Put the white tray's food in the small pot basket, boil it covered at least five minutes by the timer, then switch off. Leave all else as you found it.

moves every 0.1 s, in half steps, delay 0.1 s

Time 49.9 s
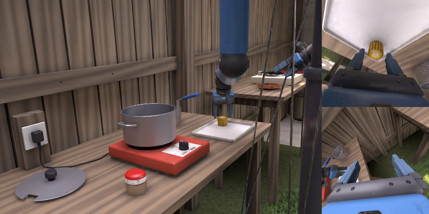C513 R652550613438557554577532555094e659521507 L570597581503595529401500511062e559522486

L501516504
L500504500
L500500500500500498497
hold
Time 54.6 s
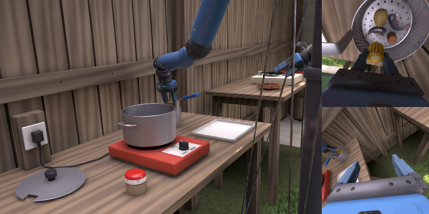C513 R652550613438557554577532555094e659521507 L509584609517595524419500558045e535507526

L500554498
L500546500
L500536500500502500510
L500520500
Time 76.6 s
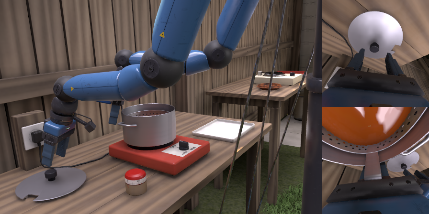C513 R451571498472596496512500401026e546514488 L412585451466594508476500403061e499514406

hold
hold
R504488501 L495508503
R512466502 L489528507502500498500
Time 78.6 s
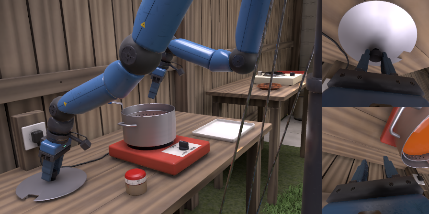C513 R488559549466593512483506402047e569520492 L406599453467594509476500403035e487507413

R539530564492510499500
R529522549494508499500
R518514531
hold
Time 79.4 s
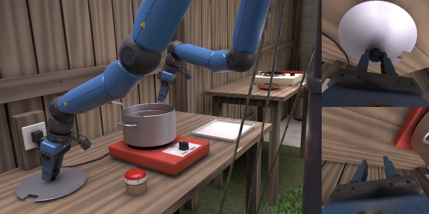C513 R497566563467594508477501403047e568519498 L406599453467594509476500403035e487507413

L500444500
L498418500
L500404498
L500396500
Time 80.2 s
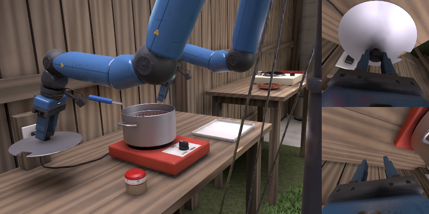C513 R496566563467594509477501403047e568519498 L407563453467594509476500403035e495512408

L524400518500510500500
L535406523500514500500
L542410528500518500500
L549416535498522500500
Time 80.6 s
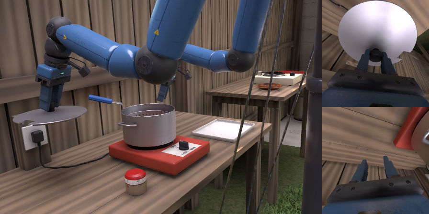C513 R496566563467594509477501403047e568519498 L413542457468594512467501406035e496512409

L557422540500526500500
L564430546500528498500
L570438548500530498500
L574448551500532500500
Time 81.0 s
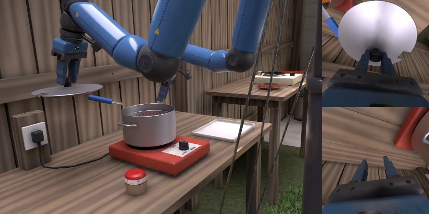C513 R496566563467594509477501403047e568519498 L426526466471594518449500414035e497512413

L579458554500534500500
L583474556500536500500
L583488556500536500500
L583506556502536500500
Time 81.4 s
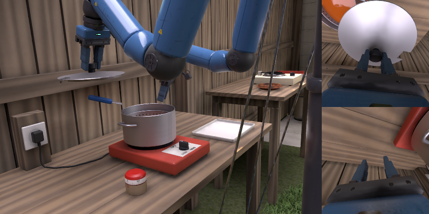C513 R496566563467594509477501403047e568519498 L444519478476594524428500430035e501512417

L583522554502534498500
L579536552500534498500
L578546550500532500500
L576554547500532500500
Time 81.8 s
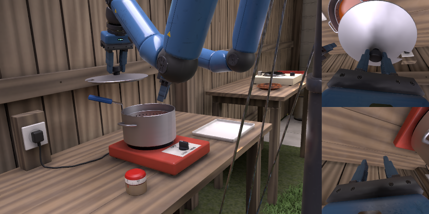C513 R496566563467594509477501403047e568519498 L462525490484594530413500452035e508514418

L572556545500530500500
L569554542502528500500
L561548539502526500500
L548538529500520498500
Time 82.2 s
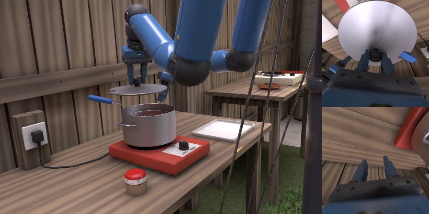C513 R496566563467594509477501403047e568519498 L478537500490594533404500472035e515516416

L534526519500514498500
L517512510
L506502503
hold
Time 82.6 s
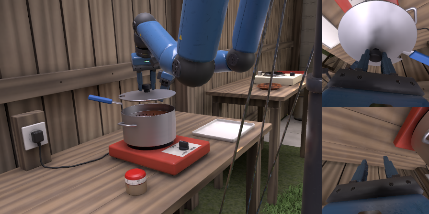C513 R496566563467594509477501403047e568519498 L484542504494594534402501481035e518516416

hold
hold
hold
hold
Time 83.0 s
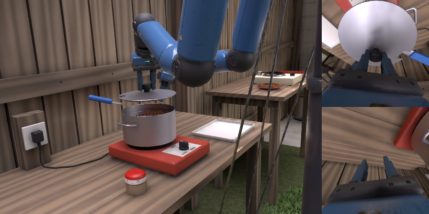C513 R496566563467594509477501403047e568519498 L484542504494594534402501481035e518516416

L500498502
hold
hold
hold
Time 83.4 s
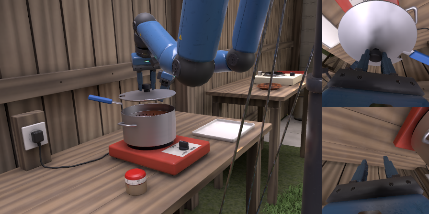C513 R496566563467594509477501403047e568519498 L484542504494594534402501481035e518516416

L500520498500502500500
L503542496
L503550496498500500500
L500548498
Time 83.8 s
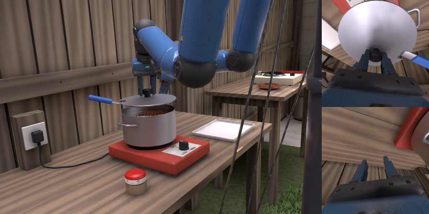C513 R496566563467594509477501403047e568519498 L484548504494594534402501481035e518517415

L500538500
L500526500
L500512498
hold
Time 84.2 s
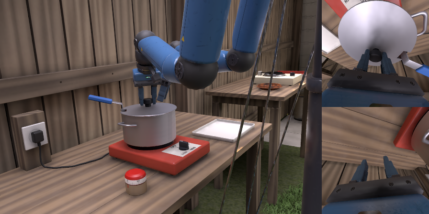C513 R496566563467594509477501403047e568519498 L484556504494594533402501481035e519517413

L502500498
hold
L500500498500500500524
L500500498
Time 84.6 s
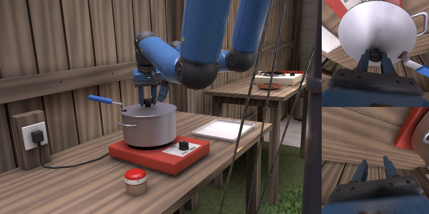C513 R496566563467594508477501403047e568519498 L484556504494594533402500481035e519517413

hold
hold
hold
hold
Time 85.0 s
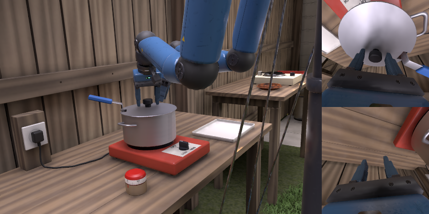C513 R496566563467594509477501403047e568519498 L484556504494594533402500481059e519517413

R501498496498502500500 L500496500
R508490475500504500500 L501476492
R513482451502506502497 L501456482
R521472426500510502497 L492446460500496502500
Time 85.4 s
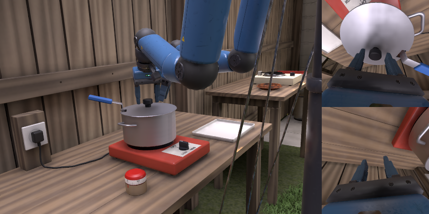C513 R497564559467594509475500403047e569520496 L484553503494594533402500481059e519517412

R527466409500514502500 L478448440501492506500
R528464403501514504500 L460470426501488508500
R528466401501514504500 L445494417499486508500
R528474401500514502500 L439506417499484508500
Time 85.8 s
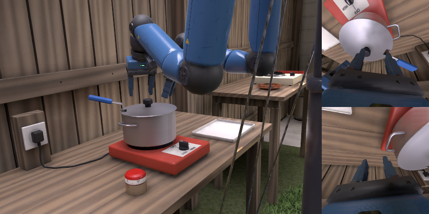C513 R504556537465593514464501407044e585522480 L476544486486594533404496473059e521520403

R528480401498514502496 L439512419499484508500
R529488399498514500500 L439516421499484506500
R531498397498514500500 L441514421501484504500
R531508397498514500500 L443514419500484502500
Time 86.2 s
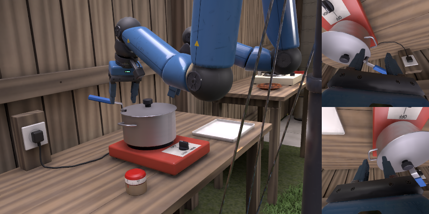C513 R510553517467593517455500411040e597520475 L464547471480593531407492463059e523521396

R531514397498514498497 L443514417500486498500
R529522397498514498500 L443516419501486494500
R529532399496514497500 L443516421501486492497
R526542403495512495500 L448514428501488492500
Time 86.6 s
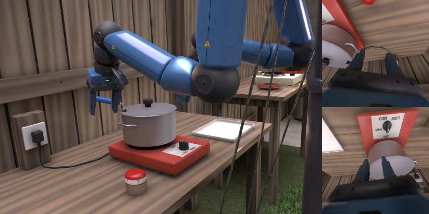C513 R516557494470593520445500416037e612517481 L451550452479593530412495453059e525521391

R523552410495512495497 L455512435501490494500
R511564435496510497500 L465510449501492496500
R499572462498506498500 L475506464501494496500
R492562485 L488502482498496498500
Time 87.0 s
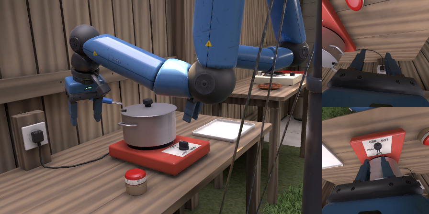C513 R520571477474594521438500422034e610516493 L442553439482594530415500447056e523521391

R490546501 L497500495
R493524505
hold
R500500500
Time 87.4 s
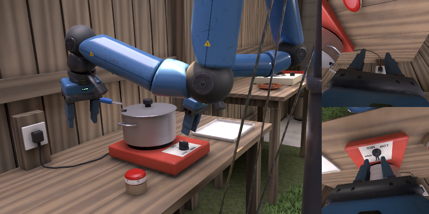C513 R519577478474594521438500422034e609517492 L441553438481594529416500446056e522521391

hold
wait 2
L500500500
R496508501
R490526503
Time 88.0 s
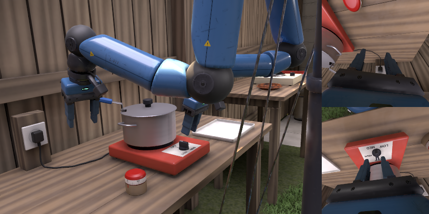C513 R518578478474594520438500422034e609517492 L441553438481594529416500446056e522521391

R487538506
R487540506
R489536507
R491532507
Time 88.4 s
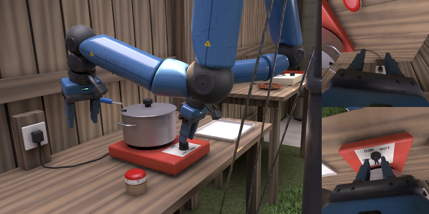C513 R515587479474594521438500422034e606518490 L441553438481594529416500446056e522521391

R495522505
hold
R500500500
R500500500500502500467
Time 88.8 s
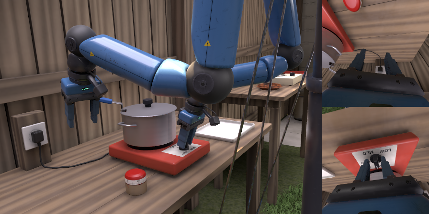C513 R515590480474594520438500422034e605518489 L441553438481594529416500446056e522521391

hold
hold
hold
hold
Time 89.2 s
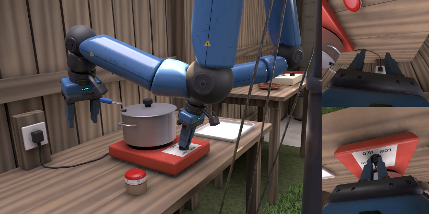C513 R514590479474595520437500422012e605518489 L441553438481594529416500446056e522521391

hold
hold
hold
R504498503500508500500
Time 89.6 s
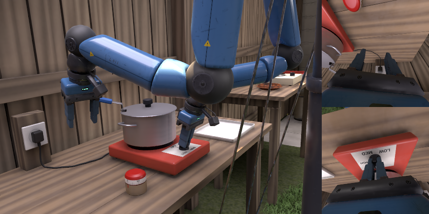C513 R514590479475595520437500422012e605518489 L441553438481594529416500446056e522521391

R504498503498516500500
R504498503498526502500
R504498503495532503500
R504498503495536505500
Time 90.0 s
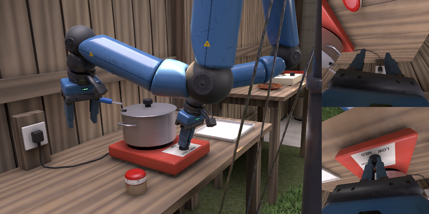C513 R514590479478595524425499434012e602519489 L441553438481594529416500446056e522521391

R504498503493536507500
R503498505493536507500
R503498505493536509500
R503498505493536509500
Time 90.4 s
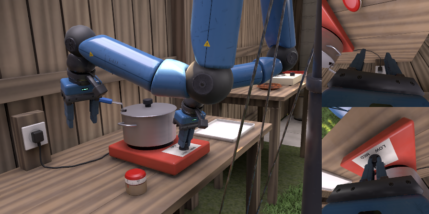C513 R514590479482595527412496453012e600520488 L441553438481594529416500446056e522521391

R504500503490536511500
R504500503490536511500
R506498503490536511500
R505498505491536509500
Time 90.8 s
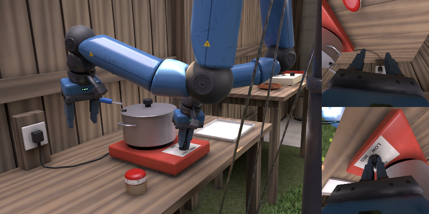C513 R514590479485595527402490482013e598520488 L441553438481594529416500446056e522521391

R506498503491534509500
R506498503490534511500
R506498503488536510500
R506498503488536510500
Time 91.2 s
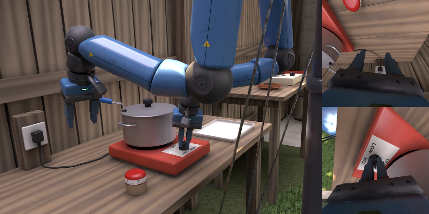C513 R514590479487596525401486504014e597520487 L441553438482594529416500446056e522521391

R506498503488534510500
R506498503486534510500
R506496503486532510500
R506496503490526511500
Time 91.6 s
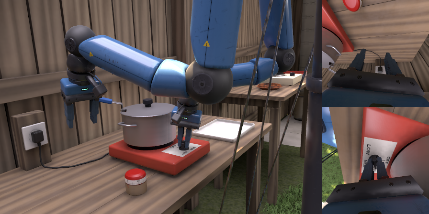C513 R514590479489598519406484530014e597520486 L441553438482594529416500446056e522521391

R506496503493520509500
R506496503495512507500
hold
hold
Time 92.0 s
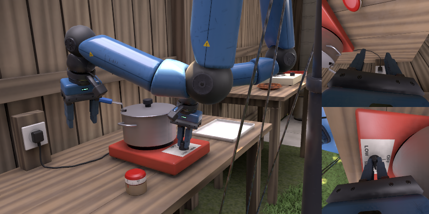C513 R514590479489598516411483542014e598520486 L441553438482594529416500446056e522521391

R502500500500500500500
hold
hold
hold
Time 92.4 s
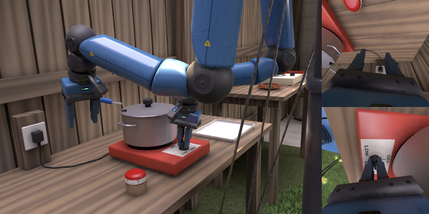C513 R514590479490598516411484542014e597520486 L441553438481594529416500446056e522521391

R500500500500500500500
hold
hold
hold
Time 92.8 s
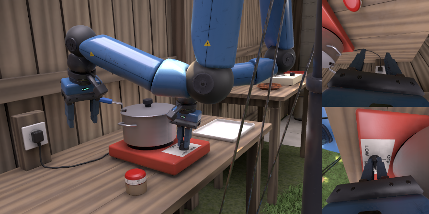C513 R514590479491598515411485542014e597520485 L441553438481594529416500446056e522521391

R500500500500500500500
hold
hold
hold
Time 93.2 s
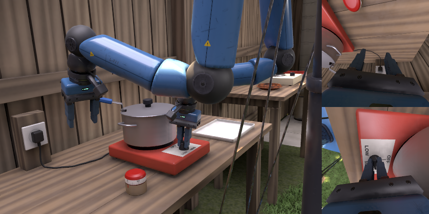C513 R514590479492599515410487542014e596520485 L441553438481594529416500446056e522521391

hold
R500500500502500502515
hold
hold
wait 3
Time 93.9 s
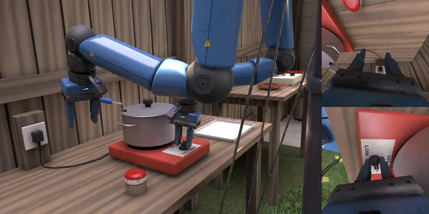C513 R514590479492598515410486542029e597520485 L441553438481594529416500446056e522521391

R502488500501500506500 L510506499500496500504
R508472499501502510500 L527520498500486500500
R512458498 L545534496500478498511
R511452493502500502503 L559544494500472498500
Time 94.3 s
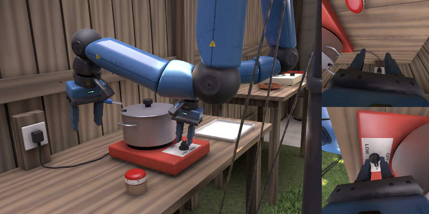C513 R515586479487598515412482543029e600520486 L445556438480594527420500440056e526521390

R509456493502500500505 L568552494498466500516
R505466495500500500500 L572556492498464500500
R501478496 L572556492500464498506
L572556492500464498500
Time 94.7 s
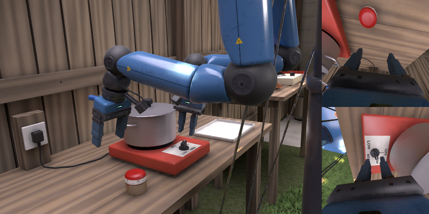C513 R517577478486598516412481543034e602519487 L460568436474595520438500422078e540521382

R500498500 L568554494498466498505
L564548493498470498500
L553540494500474498503
L539530495500480498500
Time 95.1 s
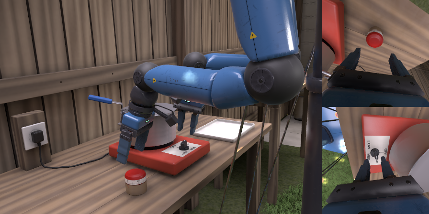C513 R517577478486598516412481543034e602519487 L475579435471595513459500409087e547518371

L524518499500488500500
L510508499
hold
hold
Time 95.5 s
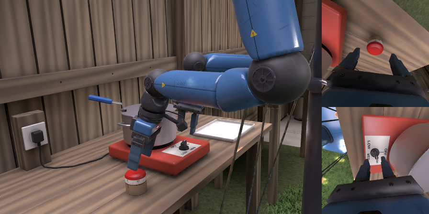C513 R517577478487598516412481543034e602519487 L479583434470595511466500406087e547518367

hold
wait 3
R498500498
hold
hold
